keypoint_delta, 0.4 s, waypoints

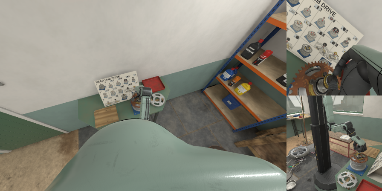R -37 794 494, 1 100 0, -32 0 95, 7, tips 23 37 129, 25 72 130, 8 53 78, -13 51 69. Base. Head -14 58. Camera 993, 0 84 53, 100 0 0

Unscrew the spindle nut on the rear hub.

R499501500507500514492500488t501508496i501492496m500500499r500500500 B500500500
